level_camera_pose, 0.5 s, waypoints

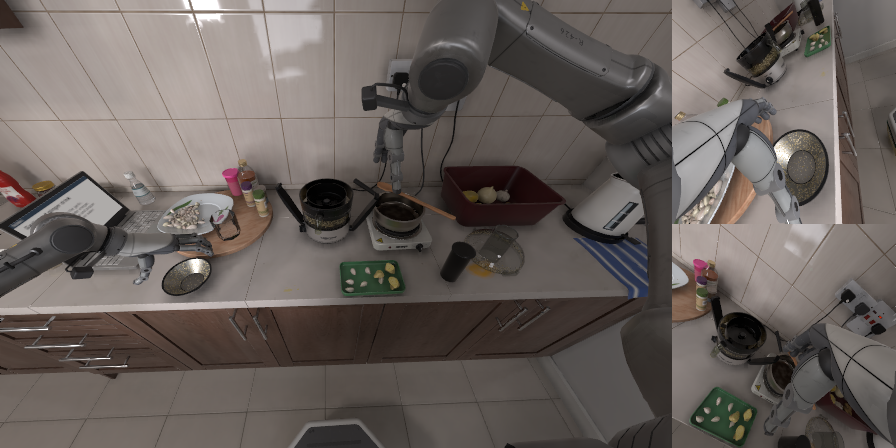R 105 237 415, 0 100 0, -5 0 100, 104, tips 9 -10 133, 25 112 135, 7 113 135, -11 113 131. L -431 514 364, 2 100 2, -81 3 -59, 104, tips 6 37 116, 25 -138 116, 6 -139 116, -12 -140 112. Base. Head -3 43. Camera 599, 0 68 73, 100 0 0
R526559354500600500495500600104t500500500i500500500m500500500r500500500 L392628341502600502419503441104t500500500i500500500m500500500r500500500 B500500500 E500500

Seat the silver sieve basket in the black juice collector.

L391631340501600501419502441104t500500499
